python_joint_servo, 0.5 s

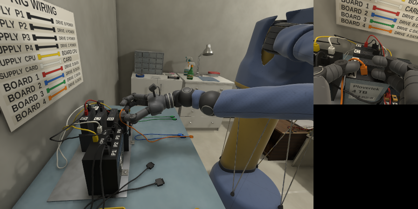R joints 81 9 117 122 -16 -41 6, 284 -990 974, -1 -96 -27, -99 -3 15, 25, tips 0 -24 159, 15 22 160, -15 23 160. Torso joints 684. Base. Camera 787 -902 1231, -91 9 -41, 7 100 7
arm.servo_j([1.419, 0.159, 2.049, 2.123, -0.276, -0.718, 0.103])
arm.gripper.move(0.025)
arm.move_thumb(0.000, -0.024, 0.159)
arm.move_index(0.015, 0.022, 0.160)
arm.move_middle(-0.015, 0.023, 0.160)
torso.move(0.684)
base.move(0.000, 0.000, 0.000)

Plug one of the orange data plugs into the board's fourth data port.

arm.servo_j([1.430, 0.145, 2.062, 2.148, -0.300, -0.723, 0.114])
arm.gripper.move(0.036)
arm.move_thumb(0.000, -0.032, 0.159)
arm.move_index(0.015, 0.026, 0.160)
arm.move_middle(-0.015, 0.026, 0.160)
